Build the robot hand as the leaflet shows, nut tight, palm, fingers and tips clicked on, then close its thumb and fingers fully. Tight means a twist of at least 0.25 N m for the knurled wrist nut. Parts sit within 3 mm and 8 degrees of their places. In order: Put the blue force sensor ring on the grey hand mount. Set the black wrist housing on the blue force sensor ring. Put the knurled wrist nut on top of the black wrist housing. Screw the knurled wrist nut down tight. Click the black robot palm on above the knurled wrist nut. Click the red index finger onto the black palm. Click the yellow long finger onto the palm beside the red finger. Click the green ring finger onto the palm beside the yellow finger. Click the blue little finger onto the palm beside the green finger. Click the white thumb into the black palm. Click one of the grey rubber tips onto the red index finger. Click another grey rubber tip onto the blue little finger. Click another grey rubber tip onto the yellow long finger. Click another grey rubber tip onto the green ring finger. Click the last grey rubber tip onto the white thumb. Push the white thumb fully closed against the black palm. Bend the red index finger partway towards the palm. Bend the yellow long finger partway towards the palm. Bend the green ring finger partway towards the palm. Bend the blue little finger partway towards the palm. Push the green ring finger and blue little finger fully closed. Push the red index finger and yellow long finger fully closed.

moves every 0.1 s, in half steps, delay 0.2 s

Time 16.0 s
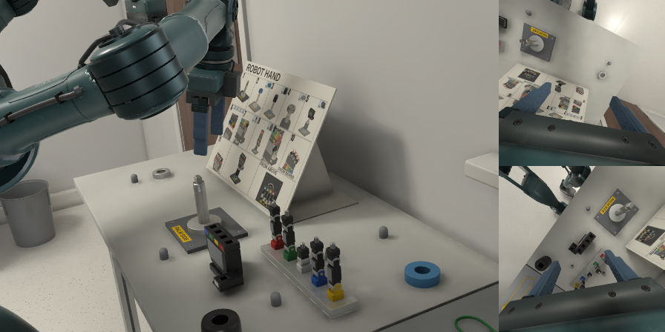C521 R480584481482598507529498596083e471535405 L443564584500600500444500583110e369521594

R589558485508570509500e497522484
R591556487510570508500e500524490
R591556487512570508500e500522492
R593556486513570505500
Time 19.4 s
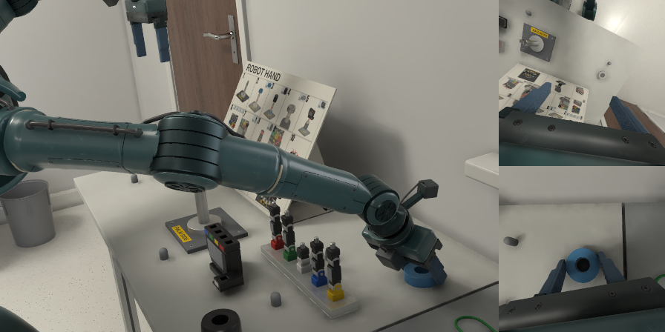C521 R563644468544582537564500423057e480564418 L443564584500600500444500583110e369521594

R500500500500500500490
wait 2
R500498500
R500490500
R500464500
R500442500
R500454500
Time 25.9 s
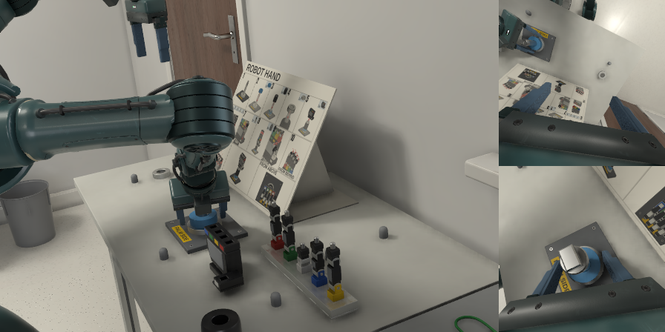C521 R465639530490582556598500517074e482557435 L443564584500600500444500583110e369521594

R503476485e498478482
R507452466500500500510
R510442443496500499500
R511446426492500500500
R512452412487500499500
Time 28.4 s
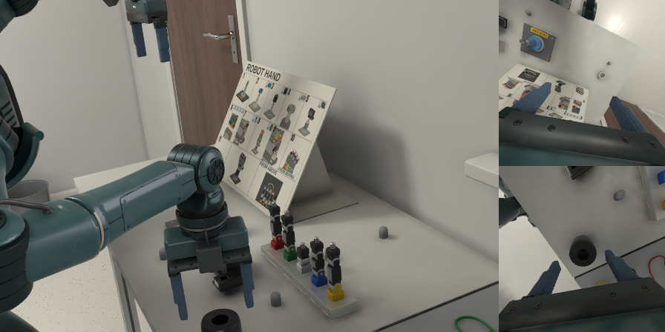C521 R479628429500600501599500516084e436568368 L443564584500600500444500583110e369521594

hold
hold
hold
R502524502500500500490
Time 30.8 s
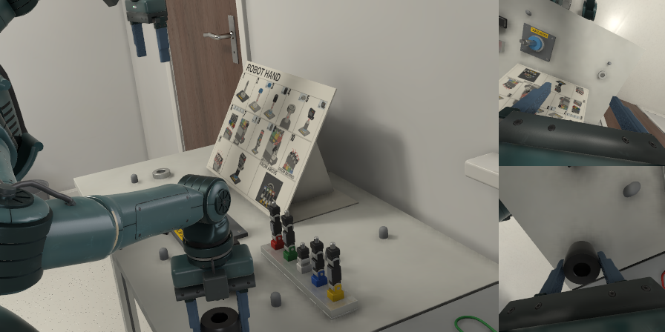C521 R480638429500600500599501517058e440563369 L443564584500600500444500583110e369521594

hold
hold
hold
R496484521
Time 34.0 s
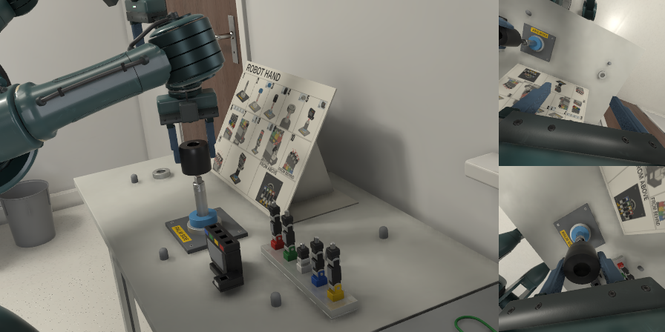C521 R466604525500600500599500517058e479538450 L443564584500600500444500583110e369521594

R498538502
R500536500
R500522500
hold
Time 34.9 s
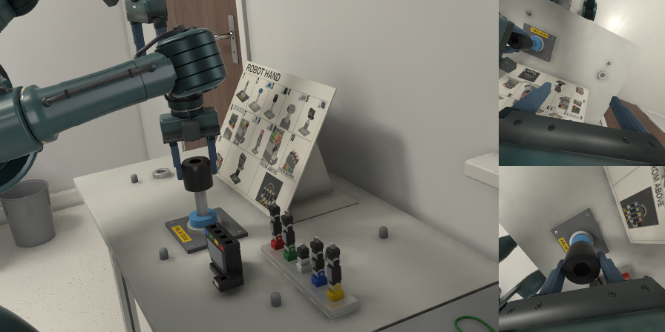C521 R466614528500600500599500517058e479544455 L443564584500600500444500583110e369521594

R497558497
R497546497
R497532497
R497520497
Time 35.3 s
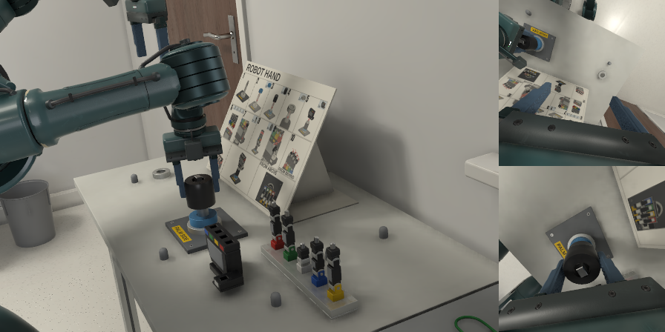C521 R466625528500600500599500517058e480549457 L443564584500600500444500583110e369521594

hold
hold
R497502497500500500517
hold
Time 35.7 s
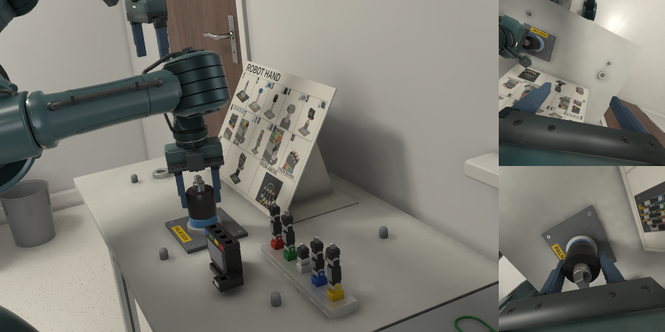C521 R466629528500600500599500517058e480552458 L443564584500600500444500583110e369521594

hold
hold
hold
hold
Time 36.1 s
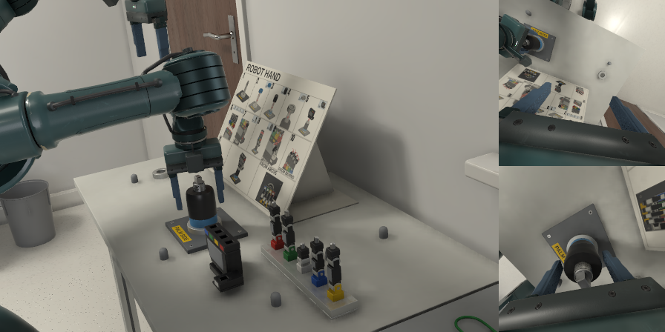C521 R465630527500600500599500517075e480552457 L443564584500600500444500583110e369521594

R502476500 L497516507500488500460
R503452493500500500481e499470488 L495534513500474500500
R510446471e503466467 L490552521500462500500
R517456445e508472439 L489564527500452500500
R525470423e508482421 L487576533500440500500
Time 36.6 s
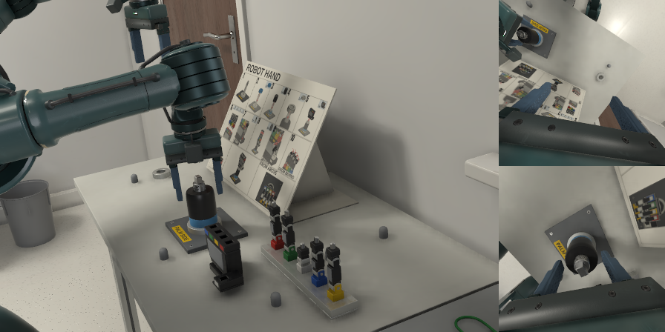C521 R466623526500600500599500517066e480549456 L442569586500600500434500575110e368522595

R528484412e505494409 L485588536500432500500
R530488408e500496402 L486592538500430498500
R530490408e494498403 L486592538500430498500
R530488408e488504402 L484590538500428500500
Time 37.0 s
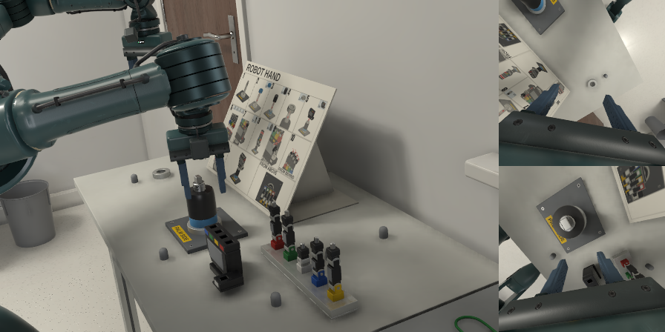C521 R470618512500600501599499517056e481545439 L439584592499600500410500543083e365528600

R530488408e480504406 L484590538500428500500
R532488407 L484592538500428500500
R530490410 L484592538500430500500
R528490412498500500500 L486590538500430500500
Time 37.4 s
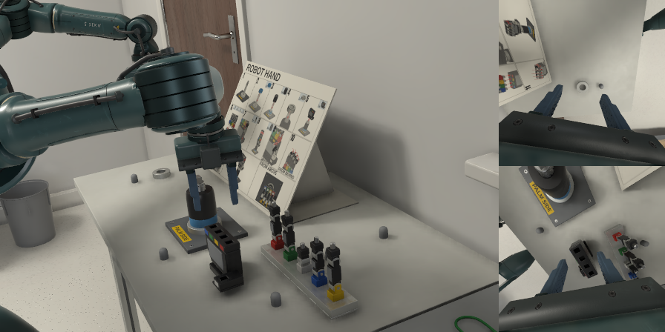C521 R478615489500600501599500517056e478545418 L436606602500600500401500484070e362535603

R527490415 L486588538500432500500
R522490430 L487578533502440500500e496542509
R518494449 L488566529502448500500
R509498474 L490550522500460498500
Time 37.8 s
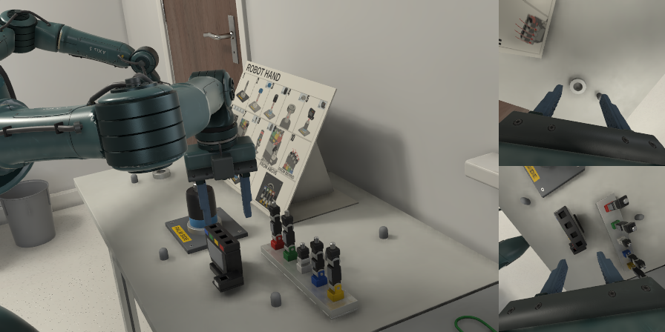C521 R484612470500600501599500517056e471549399 L432626610499600500422499437070e362543605

L495536513500472498500
R500498500 L497518507
hold
L500498500500500500500
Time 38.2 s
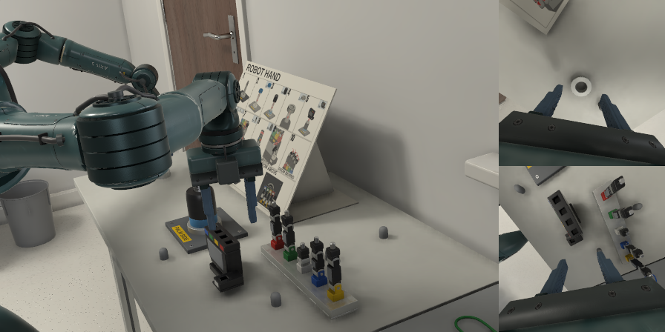C521 R485612465500600500599500517056e467550393 L431636614500600500442500419070e362550607

hold
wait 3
L500520500500500500491
L500538500
L500546500
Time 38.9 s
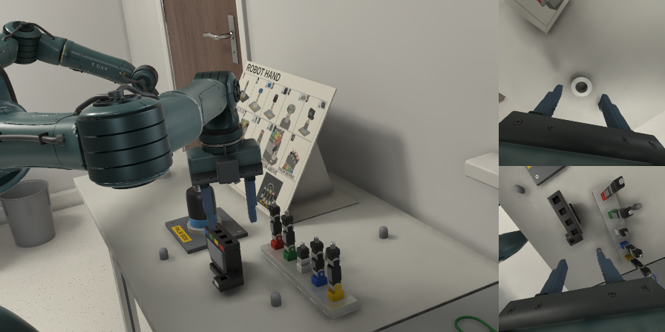C521 R485612465500600500599500517056e467550393 L431636614500600500442500418070e362550607

L502538500
L502524500
hold
hold
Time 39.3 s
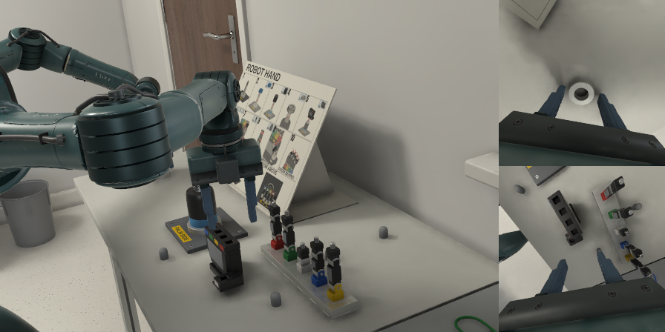C521 R485612465500600500599500517056e467550393 L431644614500600499442500418061e364554606

L500500500500500500474
hold
hold
hold
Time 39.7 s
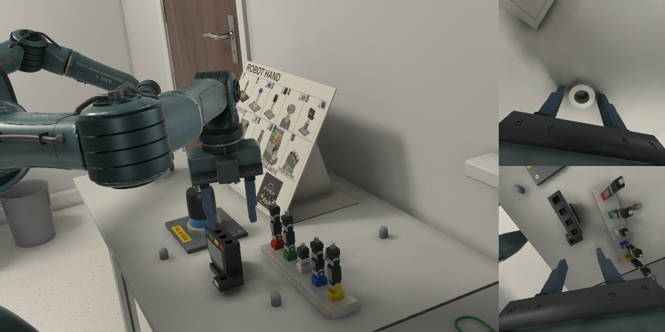C521 R485612465500600500599500517056e467550393 L431645614500600500442500418058e364555606

hold
hold
L500500498500500500490
hold
L498498500
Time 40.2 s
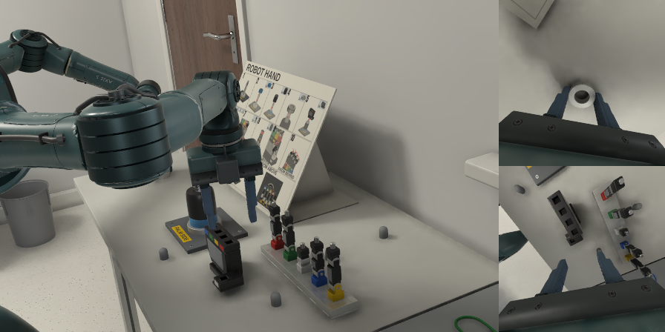C521 R485612465500600500599500517056e467550393 L431645614500600500442500418045e364555606

hold
L500490502
L500464500
L500444500
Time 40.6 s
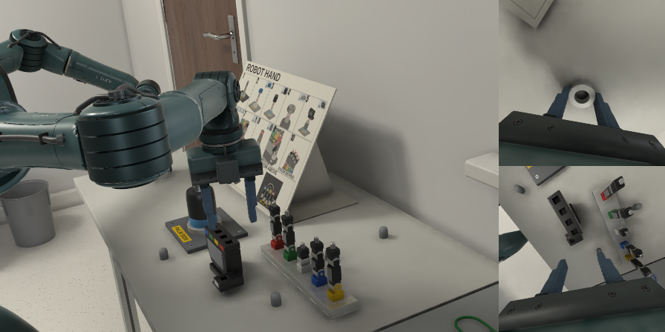C521 R485612465500600500599500517056e467550393 L431645614500600500442500418045e364555606

L500456500
hold
hold
hold
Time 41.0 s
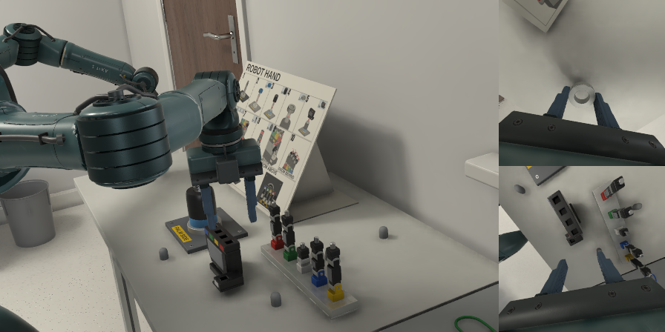C521 R485612465500600500599500517056e467550393 L431637614501600500442500418045e362551607

L502472498500498500500
L504448491500494500500
L512444471500478500500
L520456449500462502500e516464488
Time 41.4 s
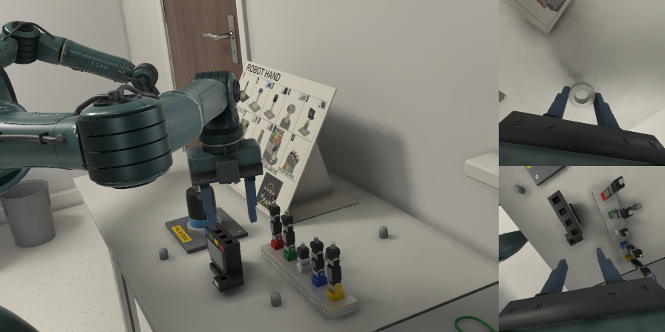C521 R485612465500600500599500517056e467550393 L431633614500600500443500418045e361550607

L528464429500448502500
L533466415500436500500
L536466409500430500500
L537466406500428500500
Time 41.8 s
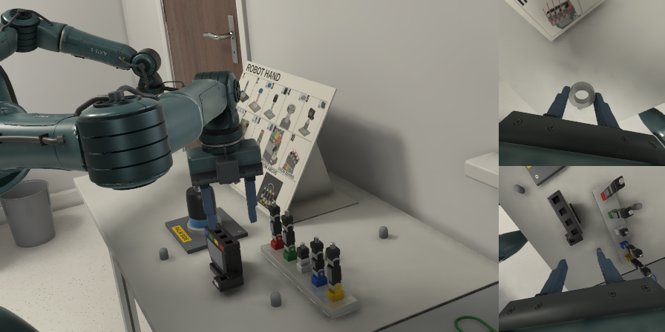C521 R485612465500600500599500517056e467550393 L435624604500600500466500406045e364543605

L535468407500430500500
L535470407498430498500e549464463
L537472406498428498500
L537476404500428500500
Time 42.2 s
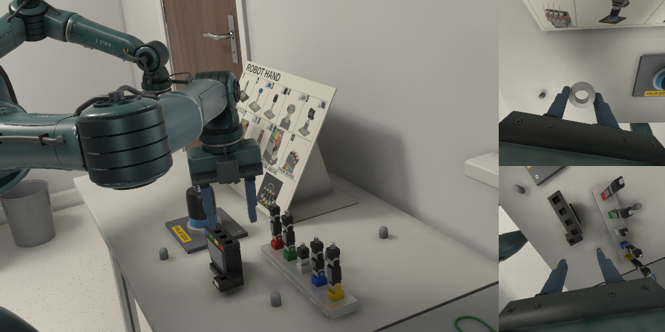C521 R485612465500600500599500517056e467550393 L443616581500600500524501403045e373536599

L539482404500428500500
L539486404498428500500
L539490404498428498500
L539492402500428498500
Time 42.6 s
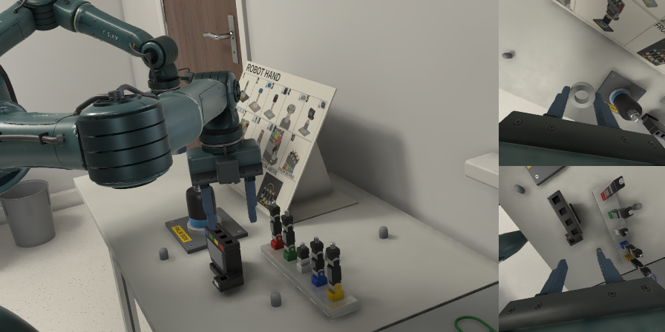C521 R485612465500600500599500517056e467550393 L452612560500600500570500429045e385529589

L539496402500428500500
L537496404500430500500
L535496413500436500500e541490424
L529496424500444500500
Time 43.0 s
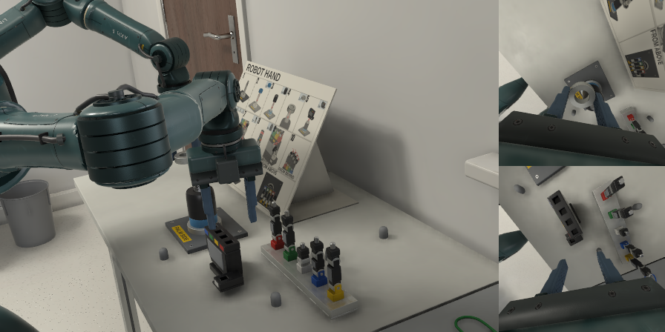C521 R485612465500600500599500517056e467550393 L459610542500600500595500469045e397526574

L522498442500458498500
L516500460500470498500
R500500500 L508500480498484500500
L503500493
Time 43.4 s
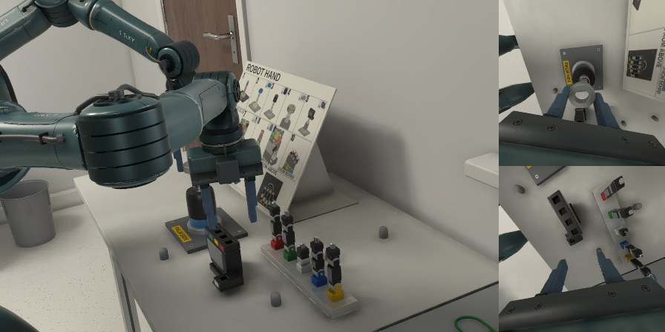C521 R485612465500600500599500517056e467550393 L466610524500600501599500512045e405525560

hold
hold
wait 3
L498506519
L495514534
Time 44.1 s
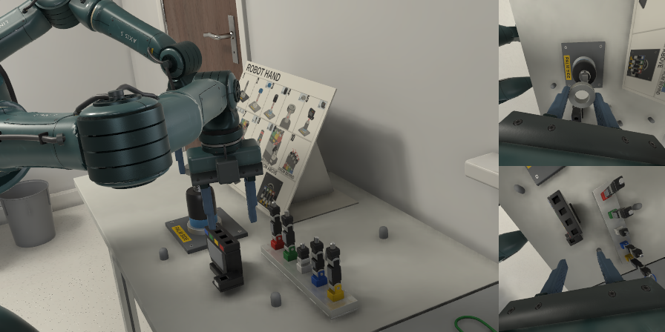C521 R485612465500600500599500517056e467550393 L466610522500600500599500517045e406526557

L496524528
L497532513
L498536502
L500532500
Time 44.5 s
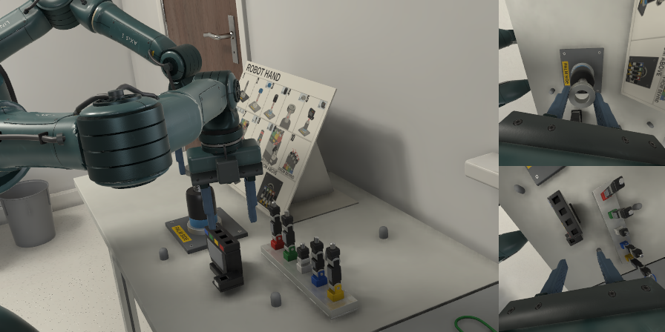C521 R485612465500600500599500517056e467550393 L466612527500600500599500517045e405527561

L500518500
hold
L500502500
hold
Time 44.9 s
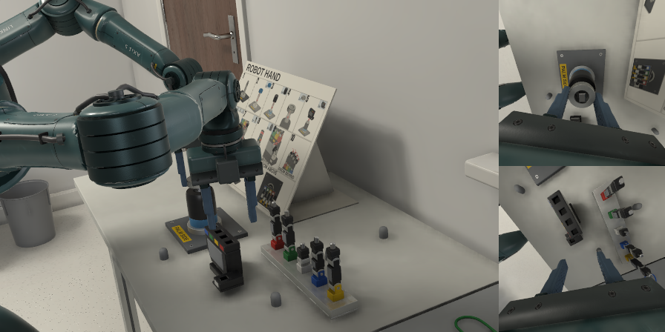C521 R485612465500600500599500517056e467550393 L466619528500600500599500517045e407530561

hold
L500508500
L500514500500508500500
L500512498500546500500e501520514
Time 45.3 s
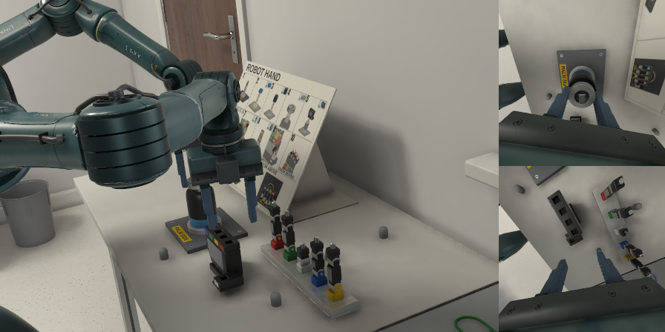C521 R485612465500600500599500517056e467550393 L466619528500600500599500517045e407530561

L498506498500586500500
L498506498500606500500
L500506498500612500500
L500506498500614500500
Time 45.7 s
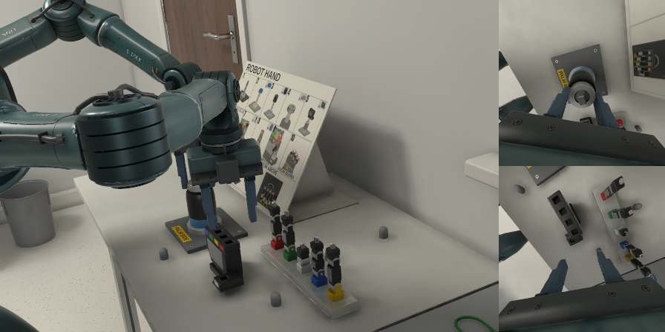C521 R485612465500600500599500517056e467550393 L466621528500600500599500484045e407534563

L500506498500614500500
L500506498500612500500
L500506498500612500500
L500506498500614500500
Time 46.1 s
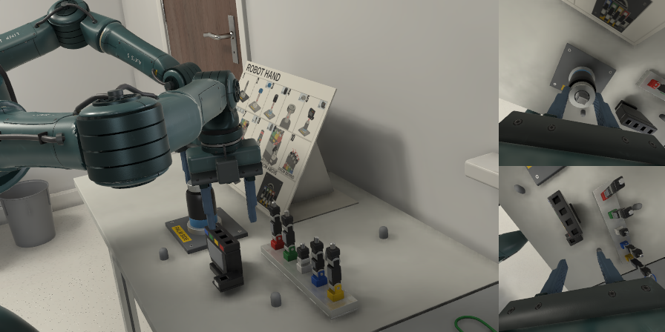C521 R485612465500600500599500517056e467550393 L466621528500600500563500422045e407538566

L500506498500614500500
L500506498500612500500
L500506498500612500500e501514504
L499506496500612500500
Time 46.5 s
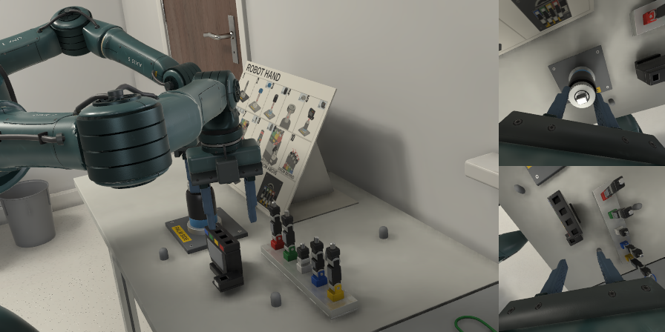C521 R485612465500600500599500517056e467550393 L466621528500600500474500403045e407543569

L499506496502614500500
L499506496502614500500
L499506496500614500500
L499506496500612500500
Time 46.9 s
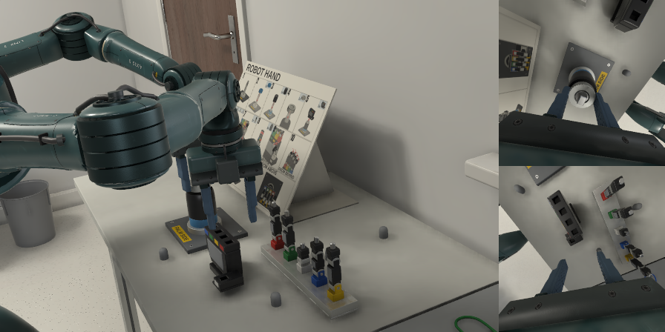C521 R485612465500600500599500517056e467550393 L466621528500600500411500454045e407545570

L499506496500612500500
L499506496500612500500e500508502
L499506496500614500500
L497506497500612502500
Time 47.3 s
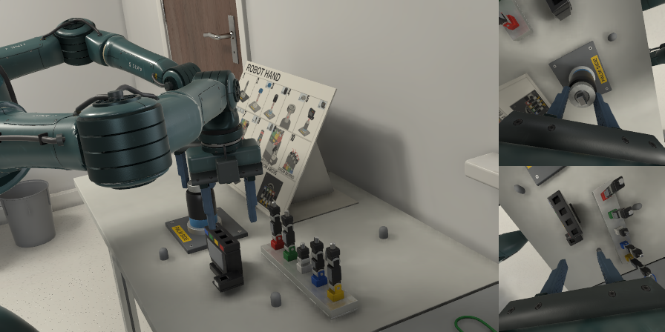C521 R485612465500600500599500517056e467550393 L466621528500600500406500534045e406548571

L497506497500612502500
L497506497500614502500
L497506497500606502500
L497506497500566502500
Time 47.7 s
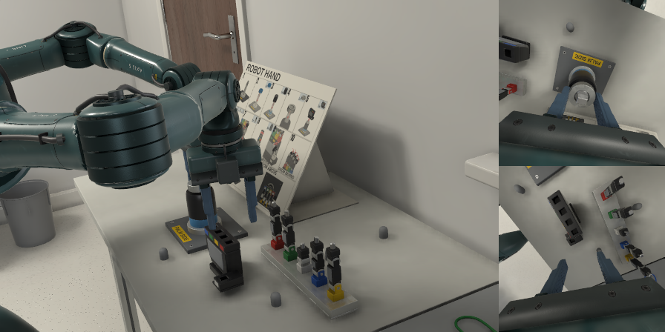C521 R485612465500600500599500517056e467550393 L466621528501600500462500593045e406550572

hold
hold
hold
L497506497502506502510
